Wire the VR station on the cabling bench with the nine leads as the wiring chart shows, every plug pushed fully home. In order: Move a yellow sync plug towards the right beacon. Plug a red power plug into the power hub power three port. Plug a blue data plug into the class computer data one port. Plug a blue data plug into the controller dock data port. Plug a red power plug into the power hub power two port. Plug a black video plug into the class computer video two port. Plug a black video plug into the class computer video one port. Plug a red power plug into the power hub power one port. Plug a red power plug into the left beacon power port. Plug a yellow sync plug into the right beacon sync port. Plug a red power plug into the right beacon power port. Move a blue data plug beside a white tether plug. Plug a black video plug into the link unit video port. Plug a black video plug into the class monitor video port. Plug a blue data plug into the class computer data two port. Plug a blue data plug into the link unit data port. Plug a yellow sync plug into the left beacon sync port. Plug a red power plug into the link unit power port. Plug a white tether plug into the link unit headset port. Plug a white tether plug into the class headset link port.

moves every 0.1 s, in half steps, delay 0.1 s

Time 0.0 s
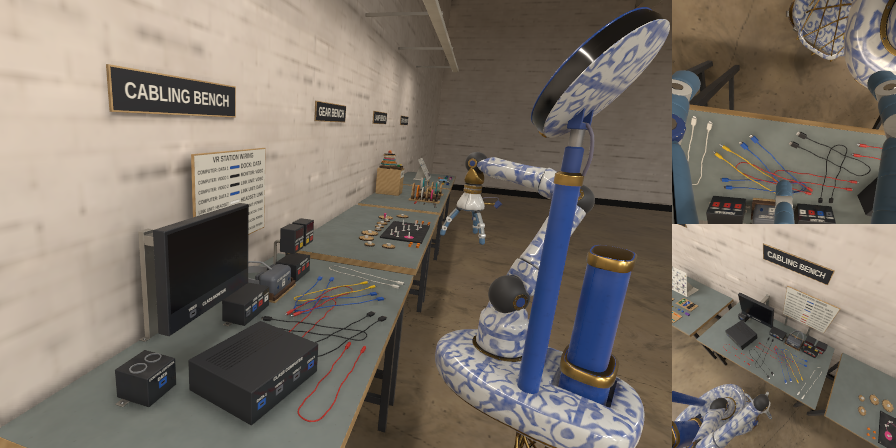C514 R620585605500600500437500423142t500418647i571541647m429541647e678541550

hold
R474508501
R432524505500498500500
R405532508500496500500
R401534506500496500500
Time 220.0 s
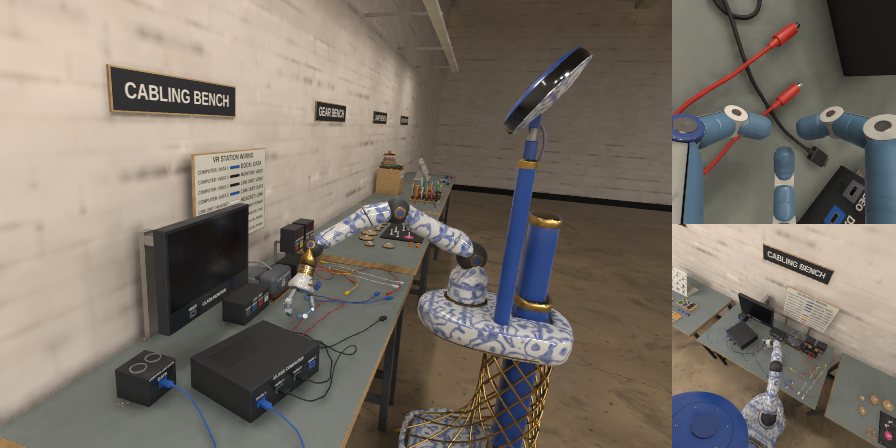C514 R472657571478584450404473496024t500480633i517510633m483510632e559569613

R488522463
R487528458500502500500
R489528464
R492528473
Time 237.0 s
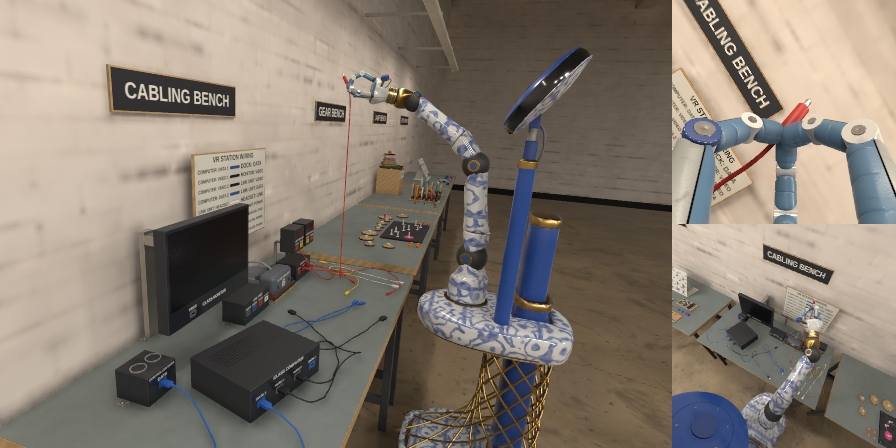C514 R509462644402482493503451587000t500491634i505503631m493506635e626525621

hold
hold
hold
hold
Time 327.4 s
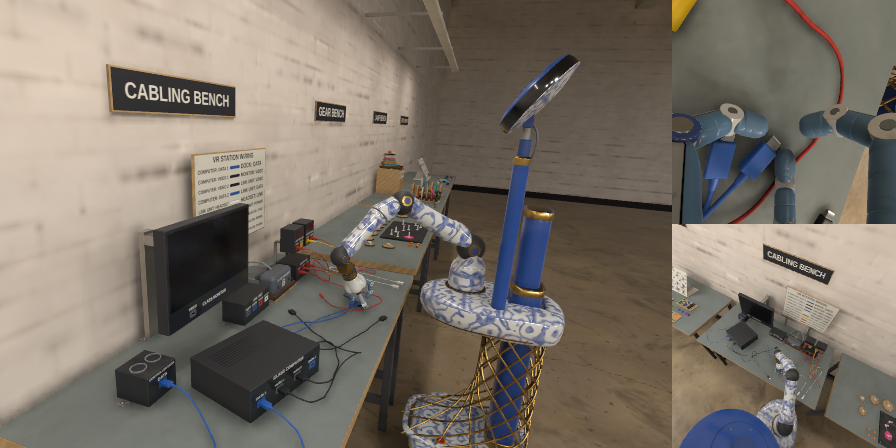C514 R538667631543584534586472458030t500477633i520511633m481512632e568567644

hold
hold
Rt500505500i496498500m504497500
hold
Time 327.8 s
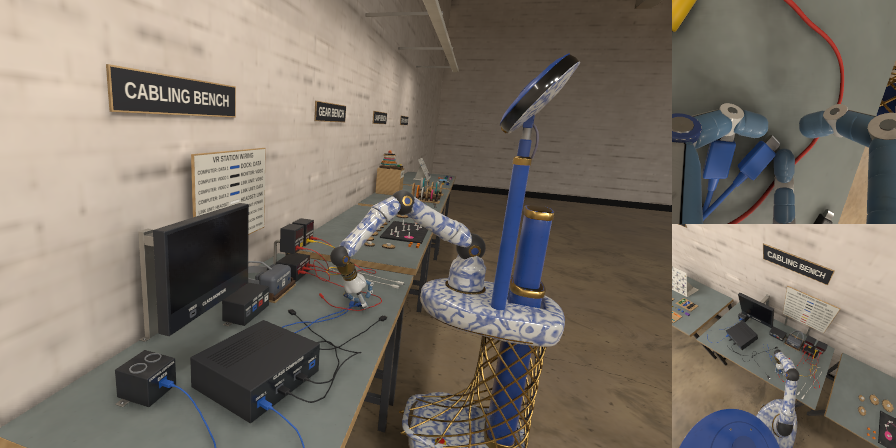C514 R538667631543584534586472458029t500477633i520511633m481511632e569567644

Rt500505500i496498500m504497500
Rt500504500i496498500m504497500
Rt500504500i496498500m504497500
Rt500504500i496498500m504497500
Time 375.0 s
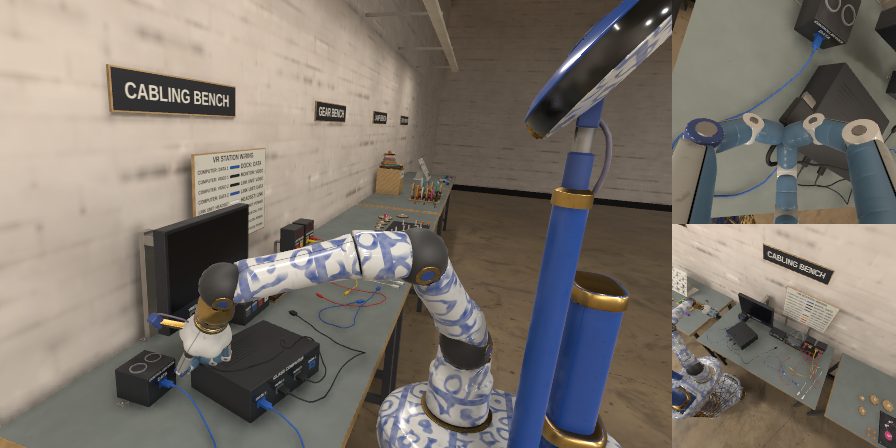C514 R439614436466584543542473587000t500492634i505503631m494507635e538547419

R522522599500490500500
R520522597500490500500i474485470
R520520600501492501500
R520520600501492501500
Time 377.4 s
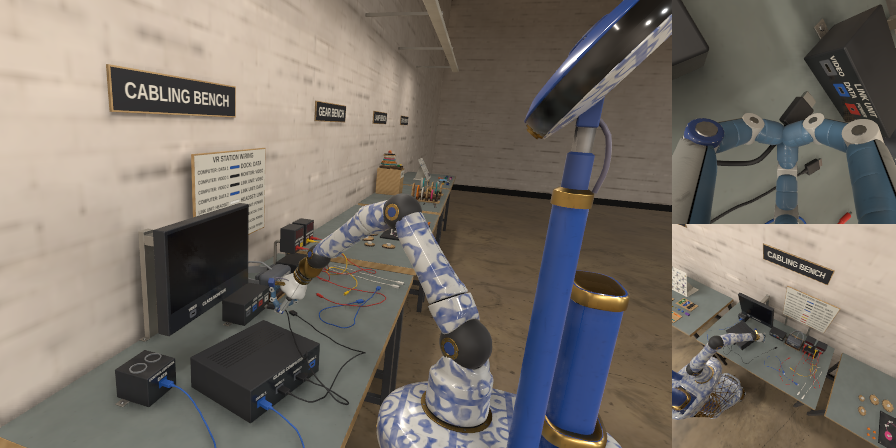C514 R459647566447582524501472596000t500492634i505503632m494507635e545548507

R460554533501492501500
R462544515
R471530507
R486516502
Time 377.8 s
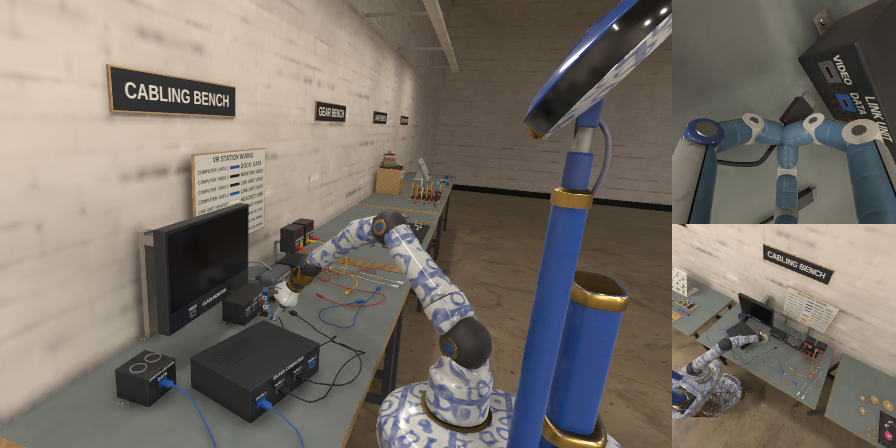C514 R451658573446581522497472596000t500492634i505503632m494507635e540561517

hold
hold
hold
hold
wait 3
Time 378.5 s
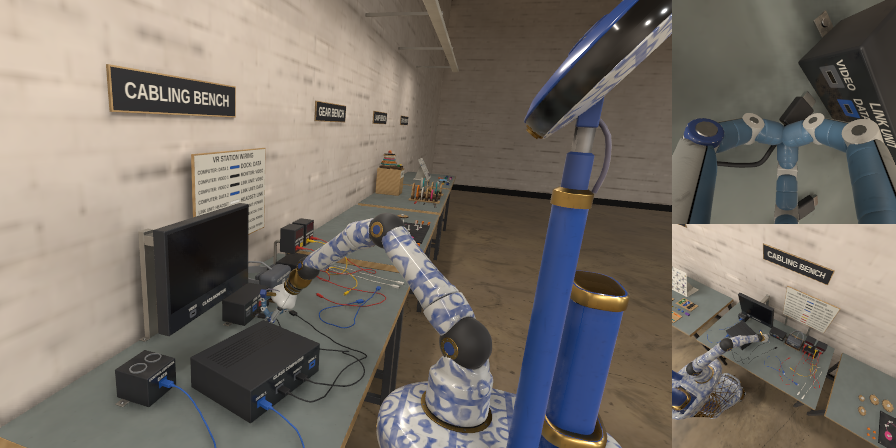C514 R450659573446581522497472596000t500492634i505503632m494507635e538563517

hold
R484502503497508508500
R473504508494516511500
R474502510495512507500
R481500506
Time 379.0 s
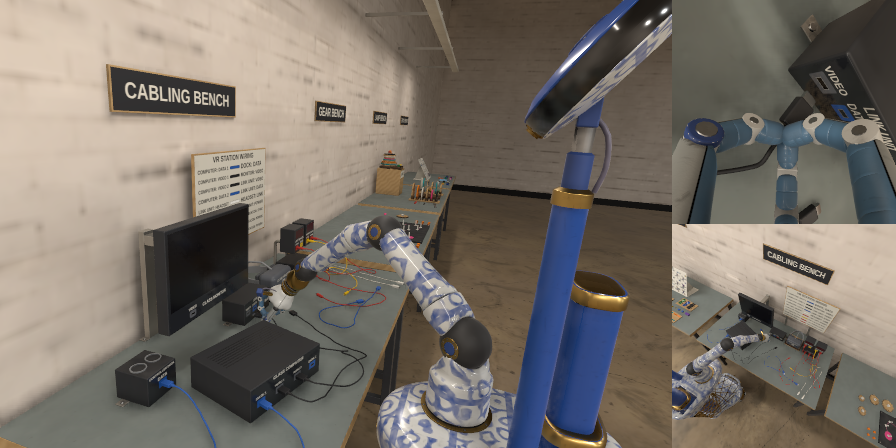C514 R446660574444579524505475597000t500492634i505503632m494507635e537565518

R491498502
hold
hold
hold
R496500501501502501500
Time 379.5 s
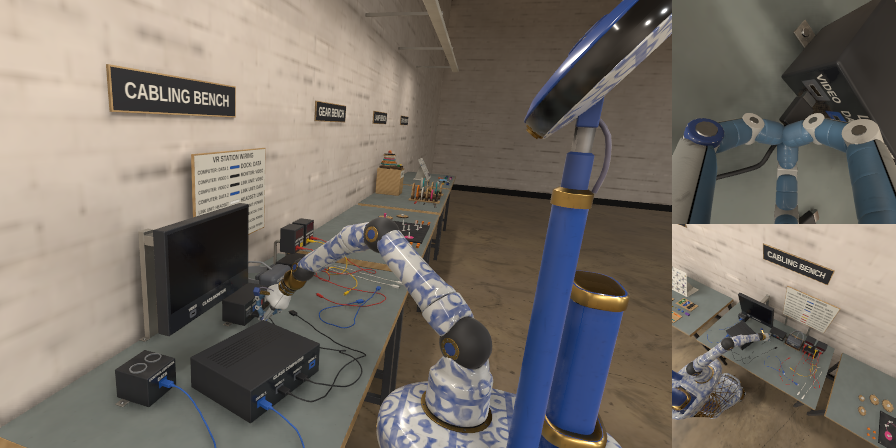C514 R445659575443579524506475597000t500492634i505503632m494507635e535566518

R490502504
R488502505
R490500507
R490498504
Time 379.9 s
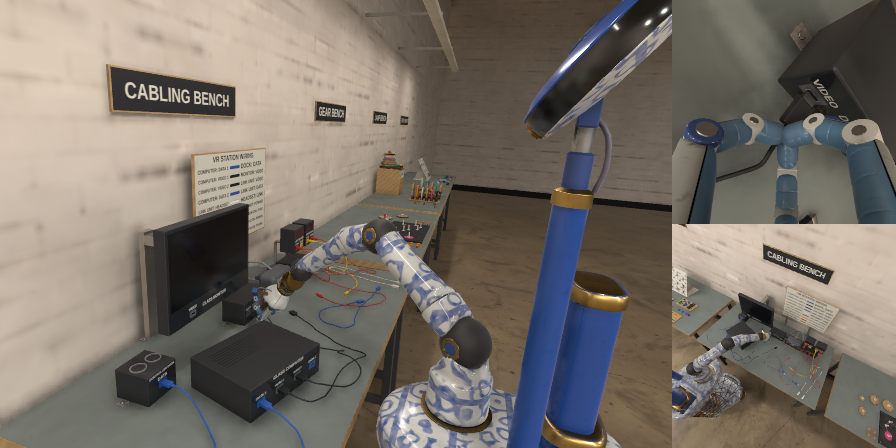C514 R443660576443578525507474596000t500492634i505503632m494507635e533568518

R490498504
R491500502
R493500501499500501500
hold
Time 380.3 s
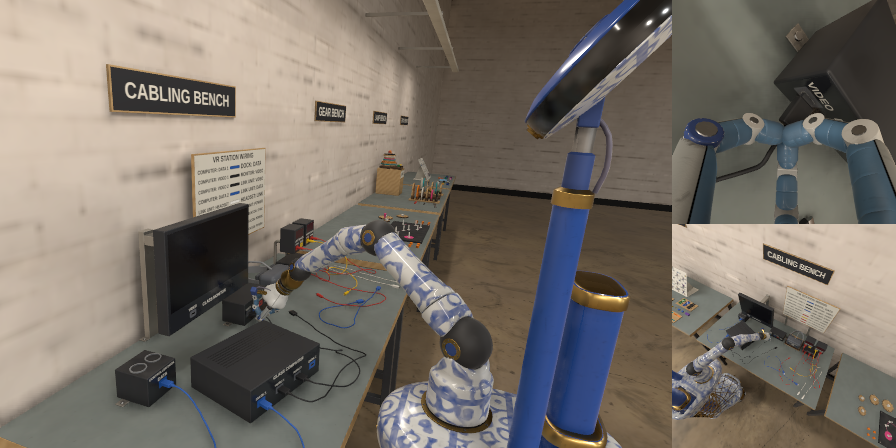C514 R442660576443579525507474596000t500492634i505503632m494507635e533568517

hold
R490500501
R486500502
R481498503
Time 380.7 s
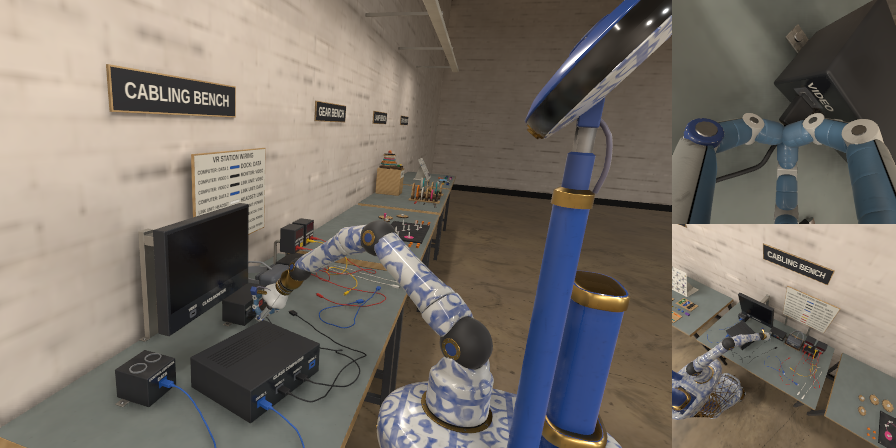C514 R442660576443579524507475597000t500492634i505503632m494507635e533569518

R480498505
hold
R487500504
hold
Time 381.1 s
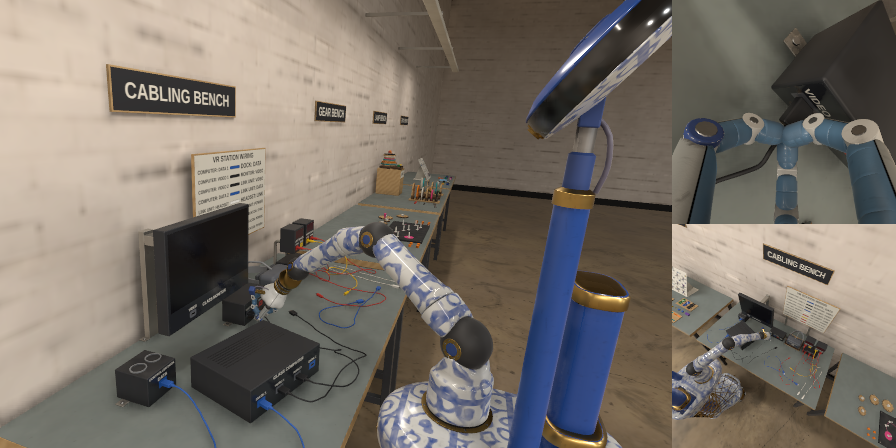C514 R441659576443579524507475597000t500492634i505503632m494507635e531570517

hold
R496500501
R503500500
R504500499
hold
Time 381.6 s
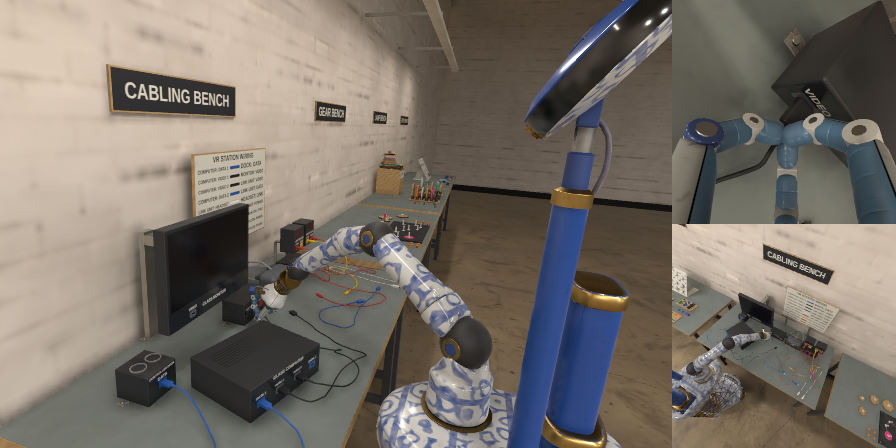C514 R441659576443578524507475597000t500492634i505503632m494507635e532569518

hold
R497500500m528480464
R496498501t500516484i481489480m521484474
Rt500501495i497498494m504494490
R501494499t500489500i510506500m491502497
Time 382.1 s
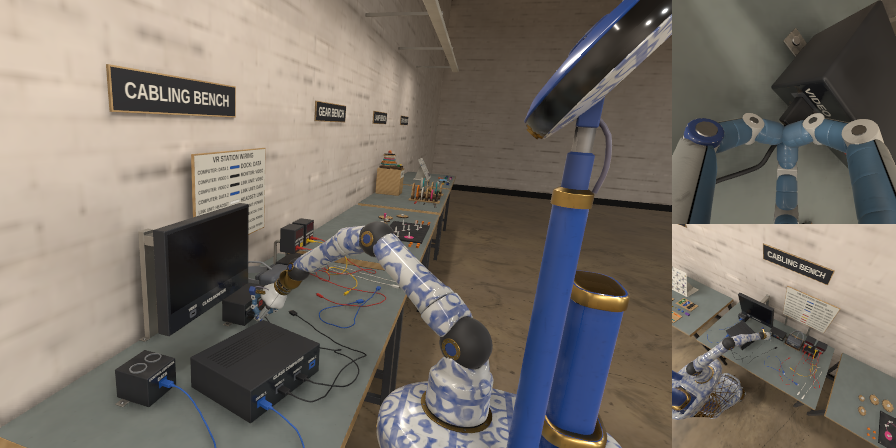C514 R441659576443578524507475597000t500492634i505503632m494507635e532569518

R515478492t500487500i513508501m488503498
R533458489500502500500t500490501i512507503m488504500
R554450497500512497500i506503502m494503501
R569454511500522494500m499501501
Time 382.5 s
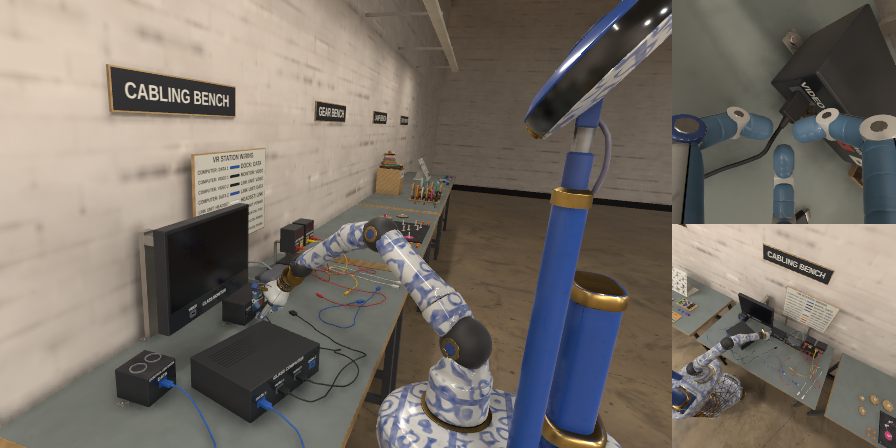C514 R444655575443578525507475596022t500480633i516509632m484509632e535564516

R579472528500526492500
R587490546499530490500
R588500553498532491500
R585506553499530493500
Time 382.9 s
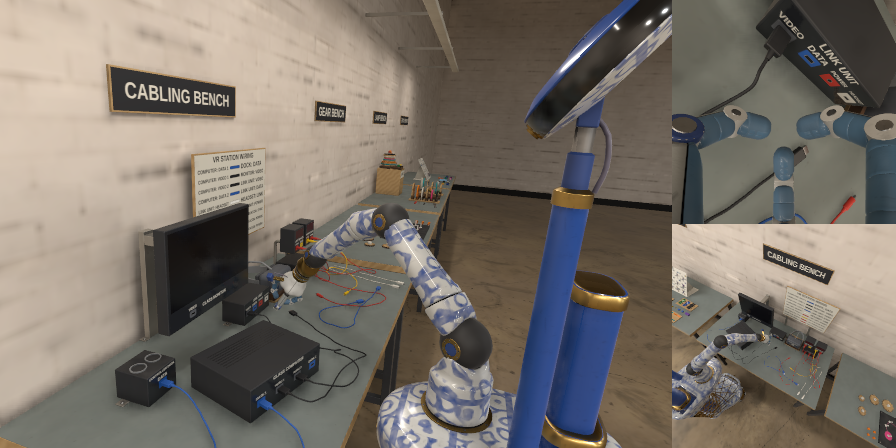C514 R461648581452581535524474594025t500480633i518510632m482510633e539554510

R571520546499526493500
R552534537499524493500
R526538525499518493500
R505532514500510494500
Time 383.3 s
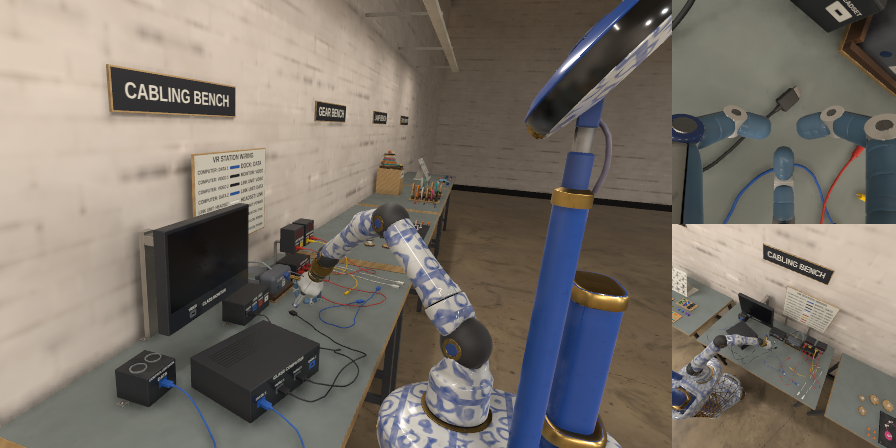C514 R477654593465583543543474587025t500480633i518510632m483510633e536556510

R498520504
R500506500
hold
hold
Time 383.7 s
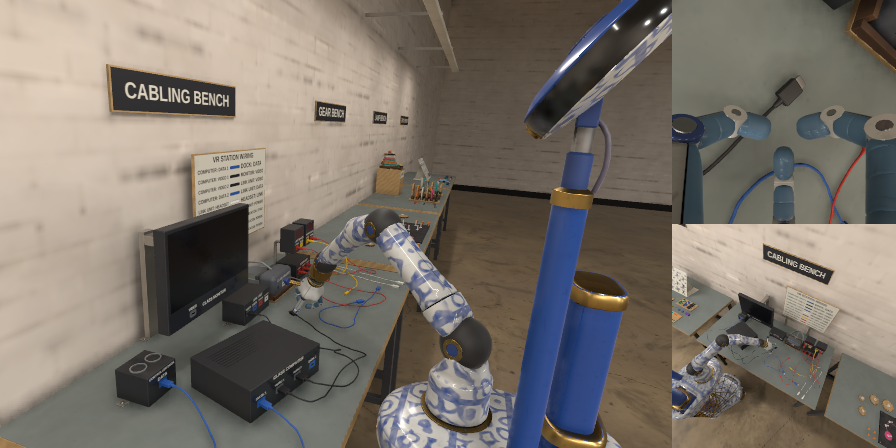C514 R477657594468584544544473585025t500480633i518510632m483510633e534558510

R490510509500498500500
R479522519500494500500
R475530523500492500500
R476530521501492501500
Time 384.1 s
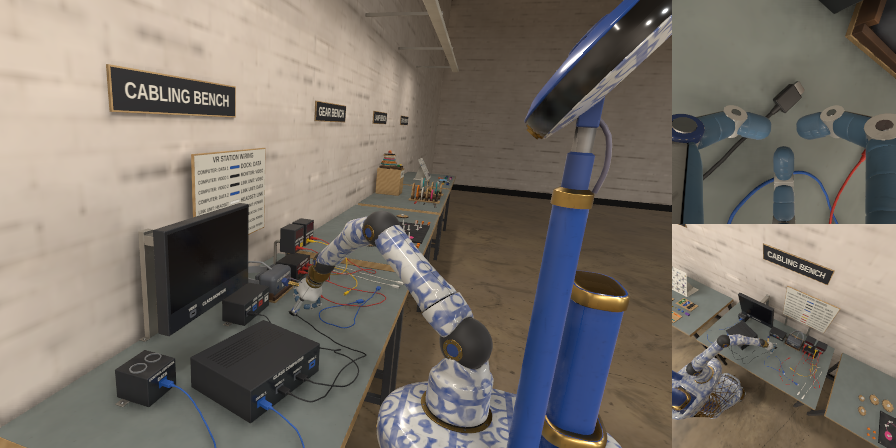C514 R475660596467584543543473586025t500480633i518510632m483510633e533562512

R485526513501492501500
R496522504
R500520500
R500518500
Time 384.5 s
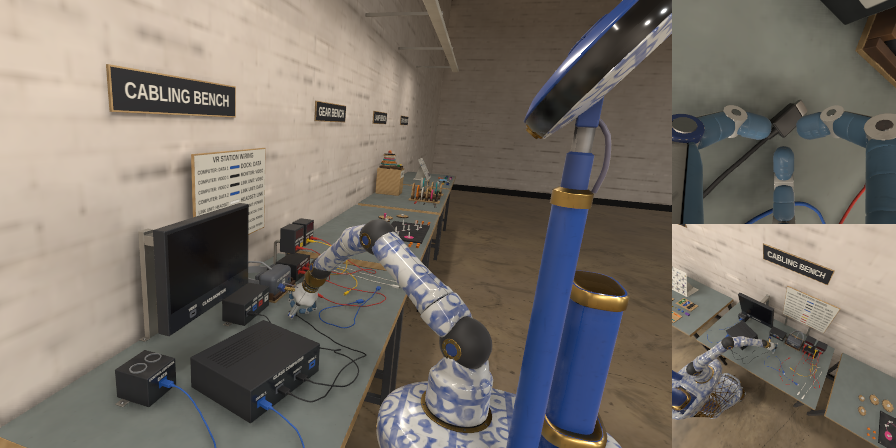C514 R472666599465584541538473588025t500480633i518510632m483510633e532568517

R500514500
R501510499
R501512499
hold
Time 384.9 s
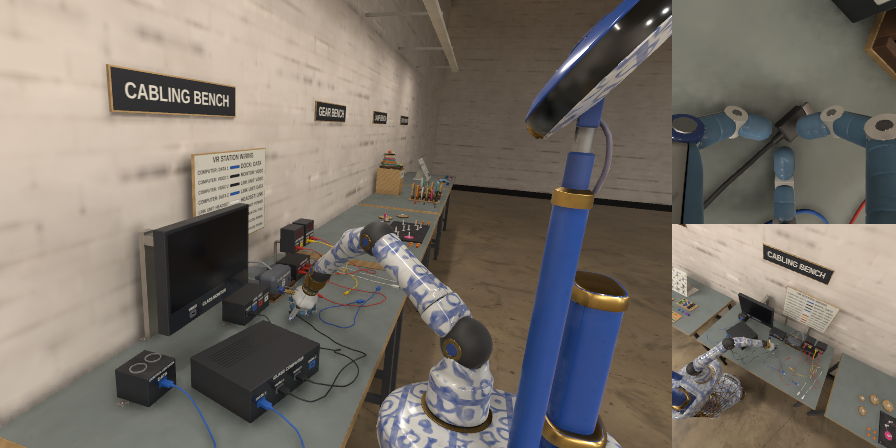C514 R471668598464584541539473588024t500481632i518510632m483511632e532569518

hold
R503506500t500505501i496498500m504497500
R503502500
Ri496498500m504497500
Rt500504500i496498500m504497500
Rt500504500i496498500m504497500
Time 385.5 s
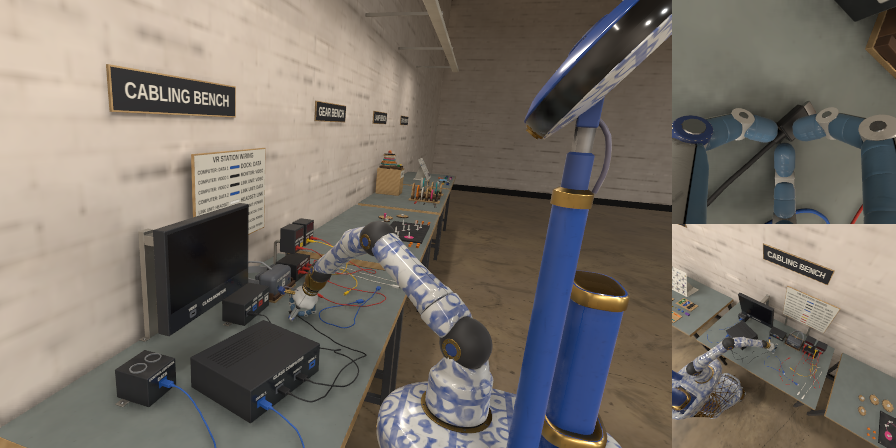C514 R472668598464584541539473588015t500486633i514508633m487508633e533569518

Rt500504500i496498500m504497500
R500500500500498500500t500504500i496497500m504497500
R500498500t500505500i496497500m504497500
R500492500t500501499i498499499m502499498
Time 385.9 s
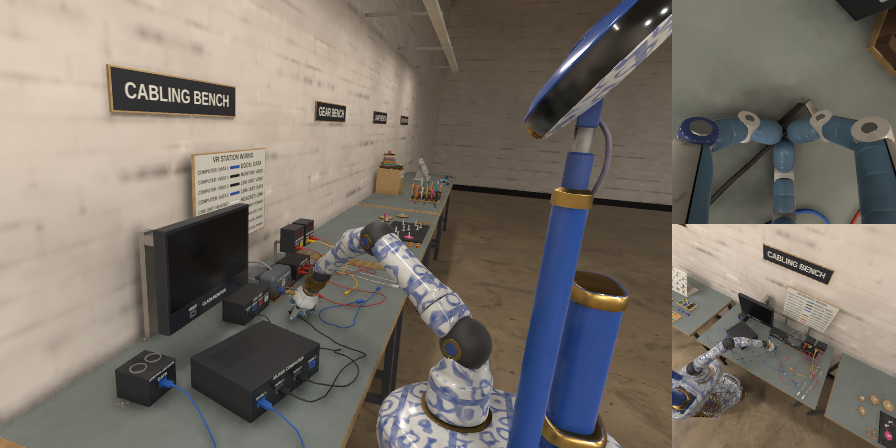C514 R472668598464584541538473589006t500490633i510506633m491505634e533569518

R500486500t500503496i496498496m505497495
R500478500t500507495i493496495m509495493
R500474500t500506497i495497497m507495495
R500472500
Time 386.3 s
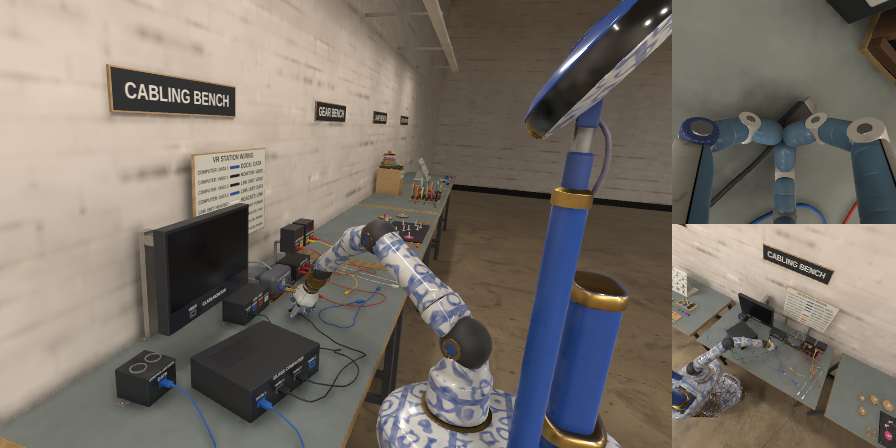C514 R472665598464584541538473589001t500491633i506503630m492506633e534567517

R500476500
R500486500
hold
hold
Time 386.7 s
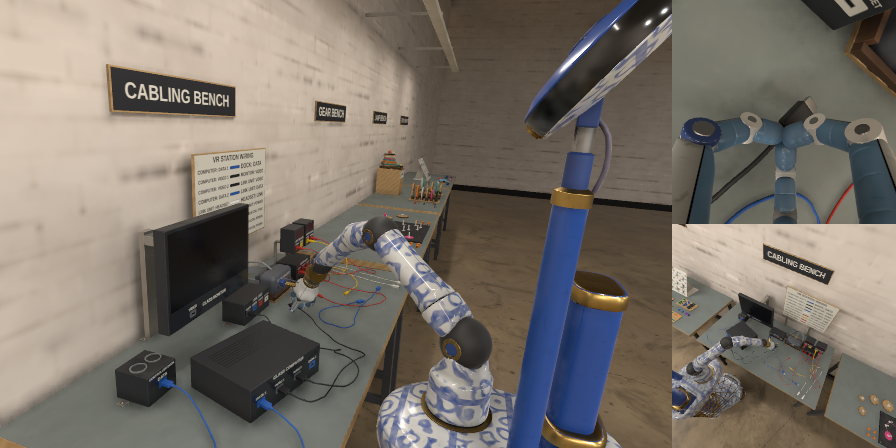C514 R472661598464584541538473589001t500491633i506503631m492506633e534565516

Rt500506496i495497497m508493494e507500505
Rt500511491i489494491m515490487e515500511
Rt500517487i483490484m521486479e520500517
Rt500517486i482490483m522486478e523500517
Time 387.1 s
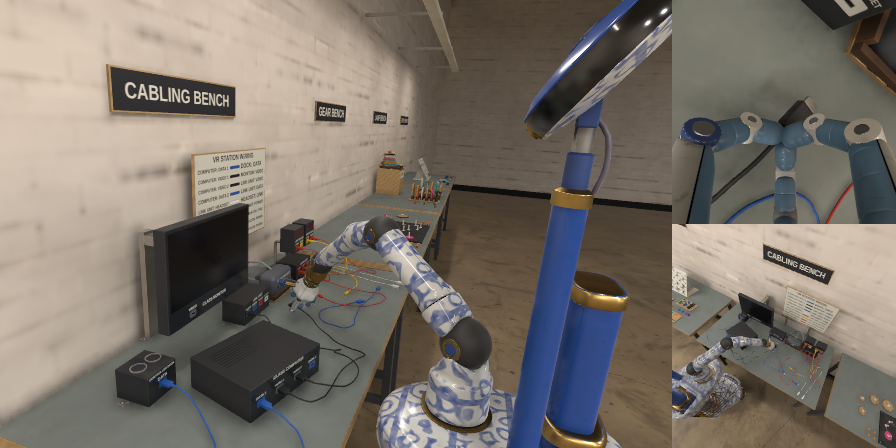C514 R472661598464584541538473589001t500491633i505503630m492506633e535565517

Re523502517
R500500500t500517486e525504518
R500486500e522498513
R500460500e518484500
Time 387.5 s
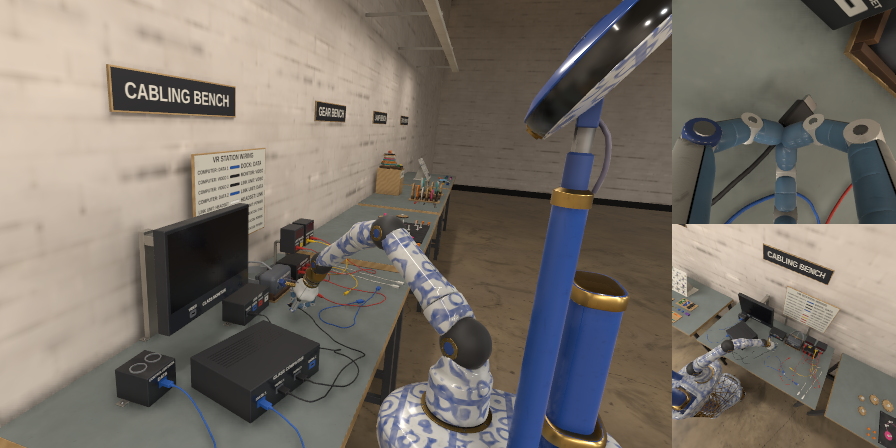C514 R472661598464584541538473589000t500492633i505503630m493507634e541565521

R500432500e516470488
R500410500e518462481
R501398499t500518484i481489481m523484475e522460477
R502392496503498503500e527460476
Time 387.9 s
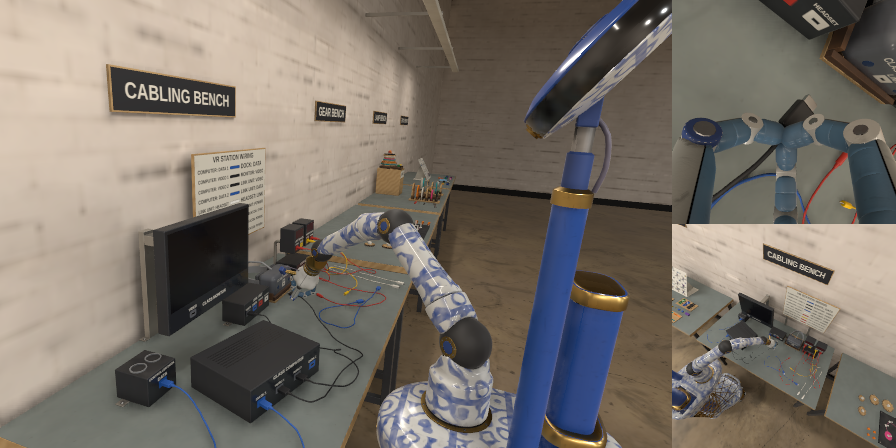C514 R472647598464584541538473588000t500492633i505503630m493507634e544559518

R502392490505496506500t500520483i479487478m525483472e530454470
R505396479510492508500t500522480i477486474m527482468e537448464
R509402465512490511500t500523479i476486473m528482466
R511412447511490512500
